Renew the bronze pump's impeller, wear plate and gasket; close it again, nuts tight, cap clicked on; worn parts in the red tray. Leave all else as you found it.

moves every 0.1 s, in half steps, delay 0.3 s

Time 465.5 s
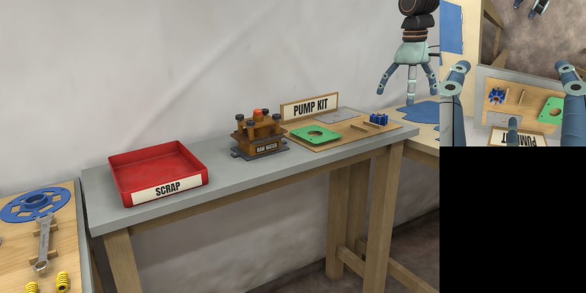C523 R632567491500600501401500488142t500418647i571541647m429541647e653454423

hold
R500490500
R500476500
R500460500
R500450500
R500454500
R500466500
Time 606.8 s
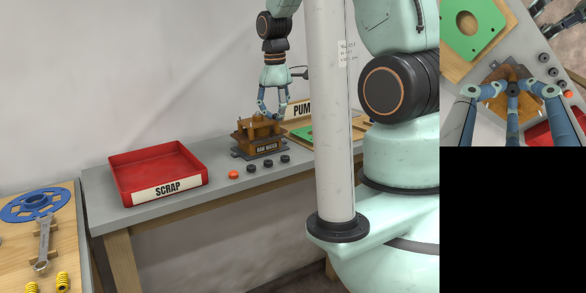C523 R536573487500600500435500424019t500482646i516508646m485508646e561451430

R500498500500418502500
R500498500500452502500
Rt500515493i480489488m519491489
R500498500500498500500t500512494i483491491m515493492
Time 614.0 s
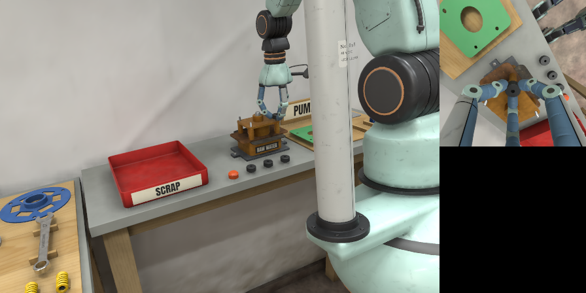C523 R536573487500600500442501418019t500483647i515509646m485509646e561450430

R500500498500432500500
R500500498500464500500t500517491i480487487m521489487
Rt500518491i478486486m522488486
Rt500519490i477485485m524487485
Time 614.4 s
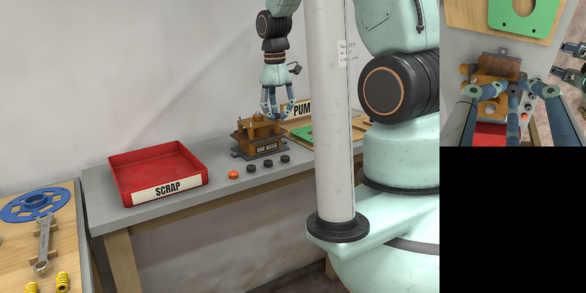C523 R536573487500600501514500401019t500483647i516509646m486509646e561450429

hold
Rt500515493i482489489m518490489
R500500498500504500500t500505498i494496497m506496497
R500500498500510500500t500499500i501501500m499501500
R500500500498532500500t500497500i502502500m497502500
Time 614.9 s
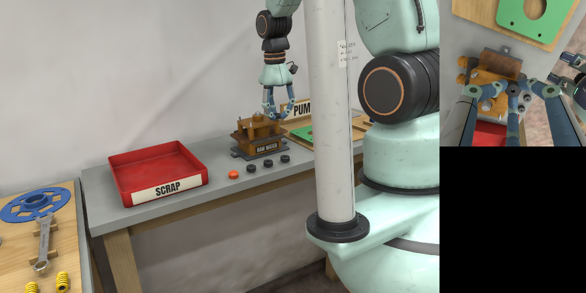C523 R536573487500600501524500403019t500482647i516509646m486509646e561450429

R500500500498558500500t500496500i504503500m496503500
R500500500500584500500t500495500i504503500m494503500
R500500500500606498500i503502500
R500500500500614498500m497501500
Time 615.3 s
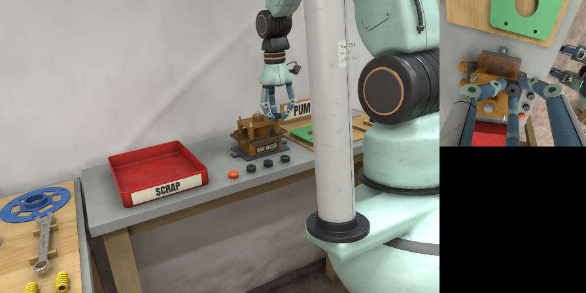C523 R536573487500600500507500400024t500479647i518510647m484510646e561450429

R500500500500616498500
R500500500500618500500
R500500500500618500500
R500500500500616498500
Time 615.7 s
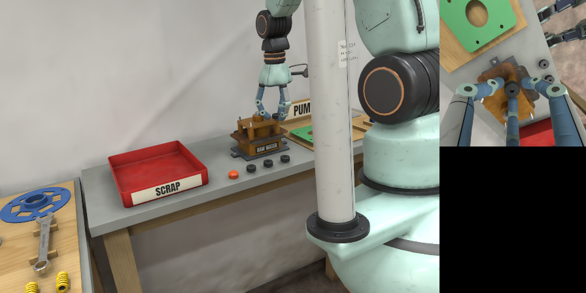C523 R536573487500600500435500424033t500475647i521512647m479513646e561450430

R500500500500616498500
R500500500500616498500
R500500500500618500500
R500500500500616500500
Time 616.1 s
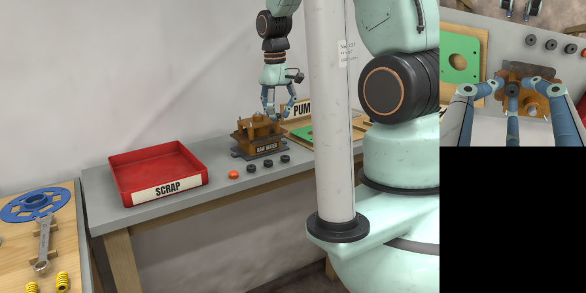C523 R536572487500600500400500502033t500475647i521512647m479512646e561450429

R500500500500616498500
R500500500500618498500
R500500500500616500500
R500500500500616500500
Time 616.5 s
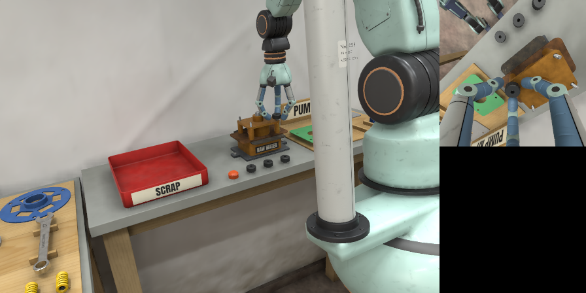C523 R536572487500600500438500578033t500475647i521512647m479512646e562450429

R500500500500618498500
R500500500500618498500
R500500500500618500500
R500500500500616500500
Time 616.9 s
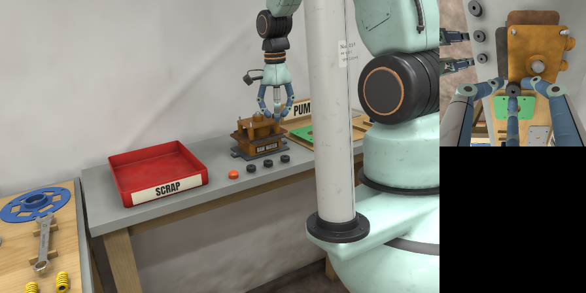C523 R536572487500600500520500598033t500475647i521512646m479512646e561450429

R500500500500616498500
R500500500500616498500
R500500500500616498500
R500500500500616498500
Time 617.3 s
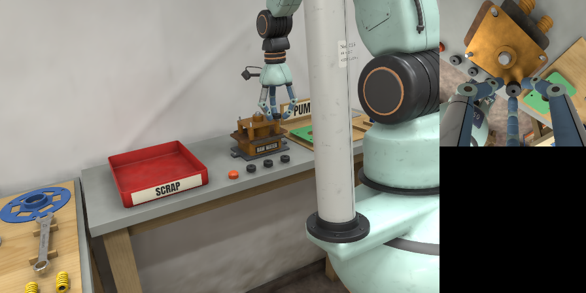C523 R536572487500600500589500546033t500475647i521512646m479512646e562450430

R500500500500612498500
R500500500502588500500
R500500500502560500500
R500500500500530500500
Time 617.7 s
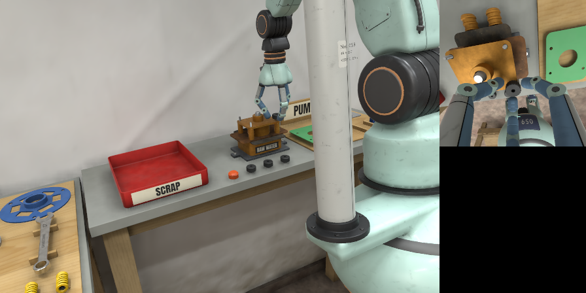C523 R536572487500600500593500463033t500475647i521512646m479512646e561450430

hold
hold
hold
hold
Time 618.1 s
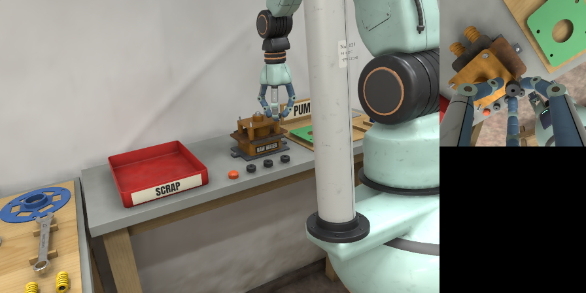C523 R536572487500600500572500431033t500475647i521512646m479512646e562450429

hold
R500502500
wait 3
R500500500500498500500t500506499i496498500m504498500
R500500500500494500500
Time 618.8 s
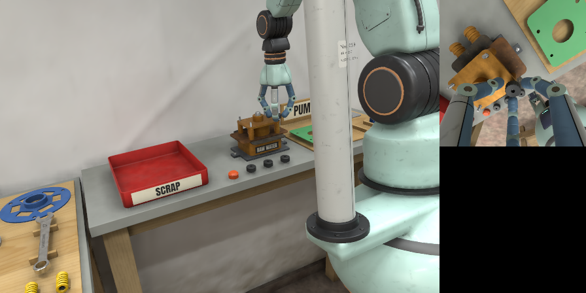C523 R536573487500600500573500431033t500475647i521512646m479512646e561450430

R500500500500478500500t500506500i496498500m504498500
R500500500500458500500t500505500i496497500m504497500
R500500500500424500500t500499500i500499500m504497500
R500500500500396500500
R500500500500384500500t500506498i494496497m505498498
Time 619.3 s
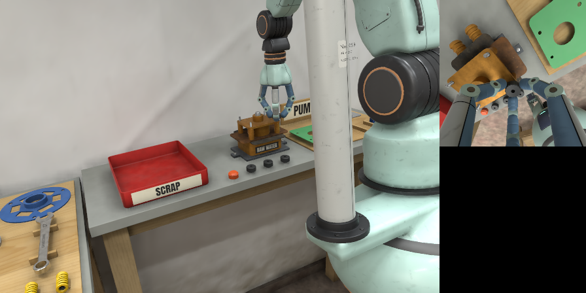C523 R536573487500600500578500437025t500480647i518511647m482511646e561450430

R500500500500382502500t500514495i484491492m514493492
R500500500500382502500t500520491i476486486m522489486
R500500500500384502500t500519490i476484484m524488484
R500498502500382500500m524490485
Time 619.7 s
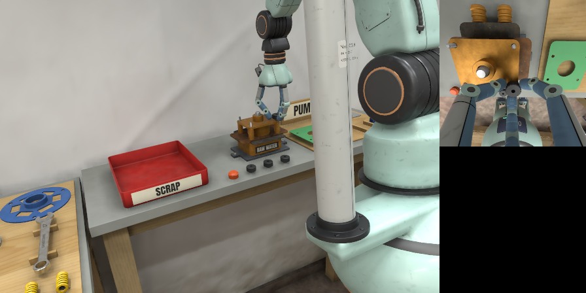C523 R536573487500600500600500502023t500480646i518511647m483508647e561450430

R500498502500380500500
R500498500500380502500i478483485m525492486
R500498502500382502500m526493485
R498498502500382500500
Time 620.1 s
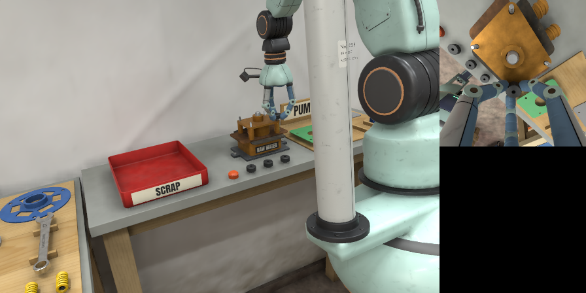C523 R536573487500600500562500578019t500484646i515512646m483505646e561450429

R498498502500382500500
R498498502500380502500i479483485m526494486
R498498500500380502500
R496498500500382500500
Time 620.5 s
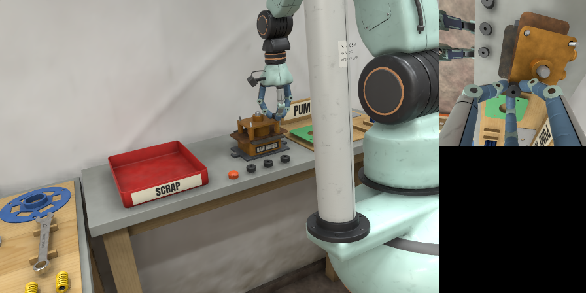C523 R536573487500600500479500598019t500484646i515511646m483505646e561450430

R496498500500380500500
R496498500500380502500m527495485
R496498498500382502500
R496498498500382500500
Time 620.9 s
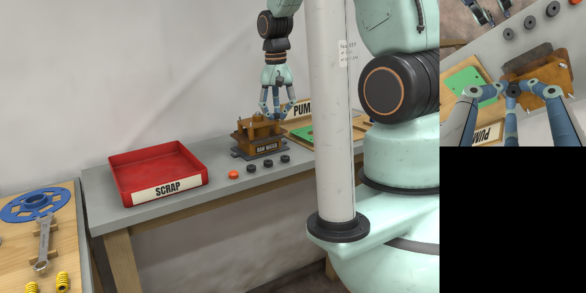C523 R536573487500600500411500545019t500484646i515511646m483505646e561450430

R496498498500380500500
R498498496500380502500
R498498496500382502500
R498498496500382500500
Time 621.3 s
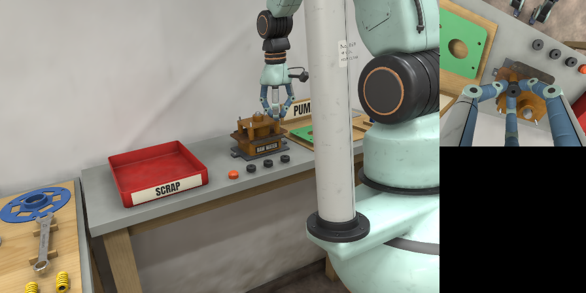C523 R536573488500600500409500459019t500483646i516510646m484506646e561450430

R498498496500384500500
R500498496498410500500i477485485m525495486
R500498496498442500500
R500498496500472500500
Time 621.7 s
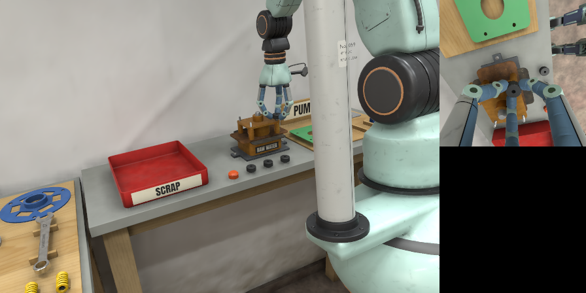C523 R536573488500600500475500403019t500483646i517510646m484507646e561450430

R502498496500490500500
hold
hold
R500500500500500500500
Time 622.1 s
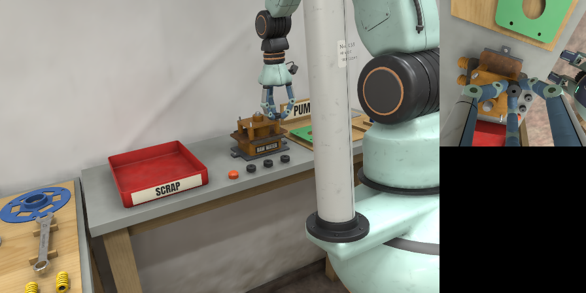C523 R535573488500600500522500403019t500483646i517510646m485508646e561450430

Ri475486484
hold
hold
R502498498500506500500t500515492i479486487m519492489
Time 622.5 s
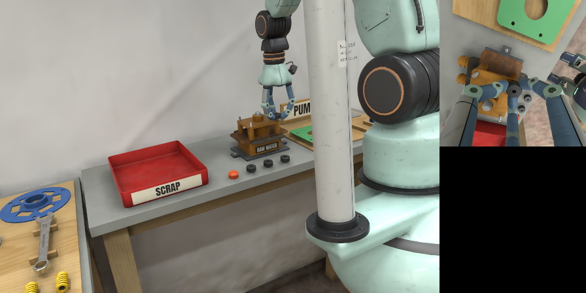C523 R535573488500600500524500403019t500484646i518510646m486508646e561451430

R502498496500514500500t500506497i491494496m509497496
R502498496500534500500t500499500i501500500m499500500
R502498496498558500500t500498500i502502500m498502500
R502500498498584500500t500496500i503504500m496503500
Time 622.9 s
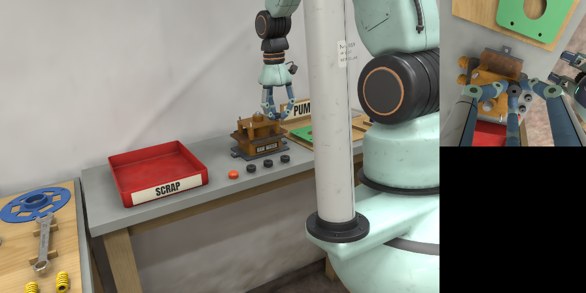C523 R535573488500600501521500402019t500484646i517511647m486508646e561451430

R502500498500606500500i503503500
R500500500500614498500i502501500
R500500500500616498500
R500500500500616498500t500499500m498501500
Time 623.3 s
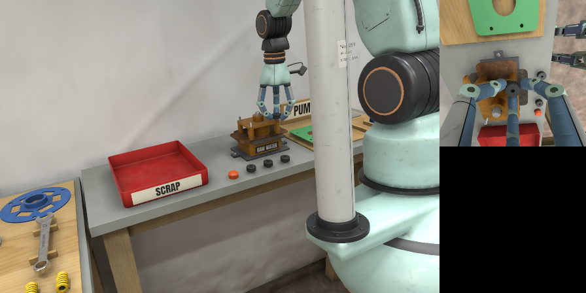C523 R536573487500600500472500404027t500479646i520513647m483510646e561450430

R500500500500618500500t500498500
R500500500500616500500
R500500500500616498500i500499500
R500500500500616498500m499500501
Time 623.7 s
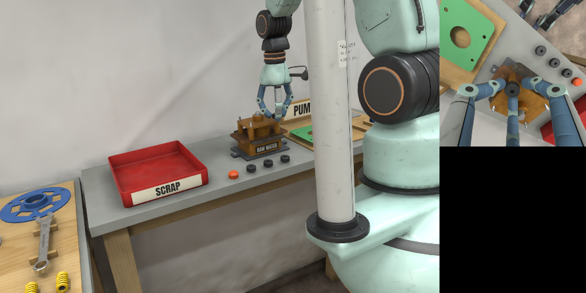C523 R536572487500600500408500460030t500478646i521513647m481511646e561450429

R500500500500618500500
R500500500500616500500
R500500500500614498500t500499500
R500500500500616498500
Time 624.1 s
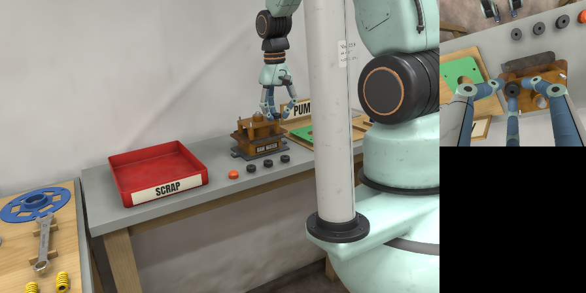C523 R536572487500600500411500545032t500476646i521512647m479512646e561450429

R500500500500618500500
R500500500500616500500
R500500500500616500500
R500500500500614498500
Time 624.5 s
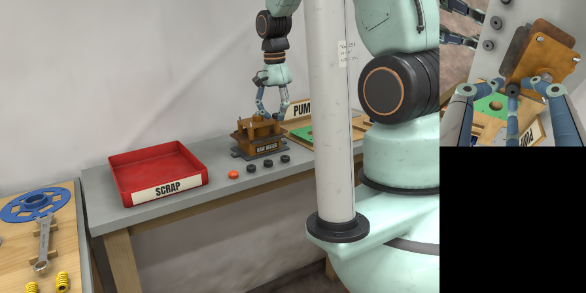C523 R536572487500600500476500597032t500475646i521512647m479512647e561450429

R500500500500616498500
R500500500500616498500
R500500500500618500500
R500500500500616500500
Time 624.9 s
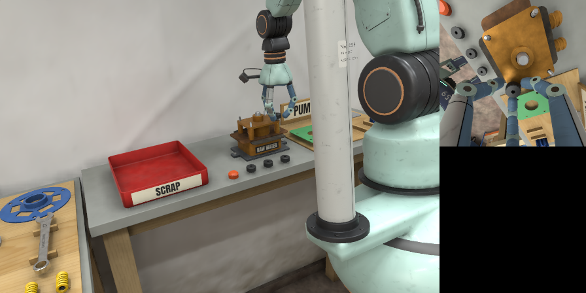C523 R536572487500600500559500581033t500475646i521512647m479512647e561450430

R500500500500616498500
R500500500500616498500
R500500500500610498500
R500500500500588498500
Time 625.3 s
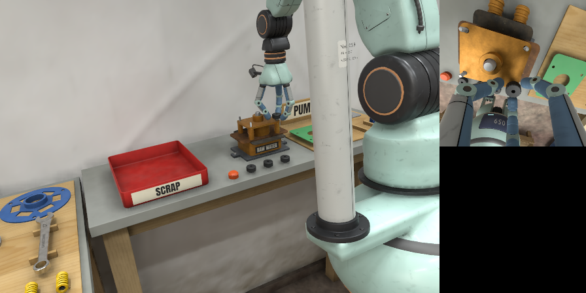C523 R536572487500600500600500506033t500475646i521512647m479512647e561450430

R500500500500558500500
R500500500500530500500
hold
hold
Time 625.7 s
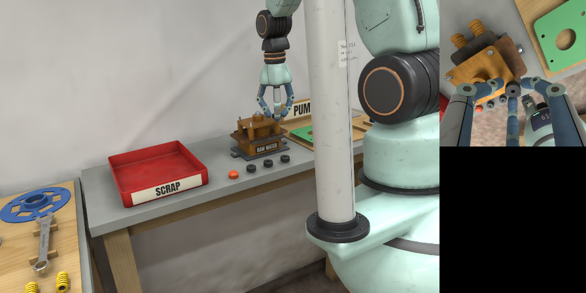C523 R536572487500600500579500438033t500475646i521512647m479512647e561450430

hold
R500500500500498500500t500504500i496498500m505497500
R500500500500492500500
R500500500500478500500t500504500i495498500m505497500
R498500500500458500500t500504501i495497500m505497500
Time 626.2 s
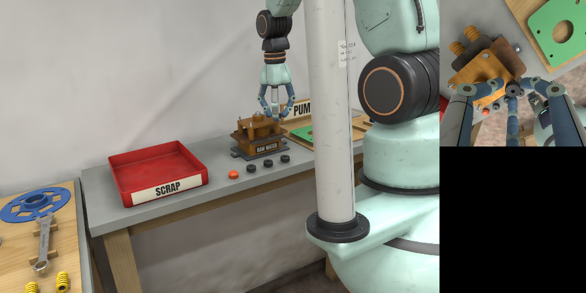C523 R536572487500600500574500432033t500475646i521512647m479512647e561450430

R498500500500424500500t500504501i500499500m505497500
R500500500500396502500t500505500m501500499
R500500500500384502500t500504498i493495497m507497497
R500500500500382502500t500511494i483489491m516492491
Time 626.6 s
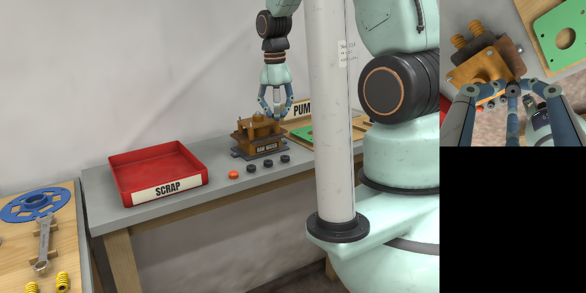C523 R536572487500600500584500446023t500480646i517511647m483509647e561450430

R500500500500384502500t500517490i475485484m525487484
R500500500500380502500t500518490i475484483m526486483
R500500500500380502500
R498498500500382502500i476484484m526487483
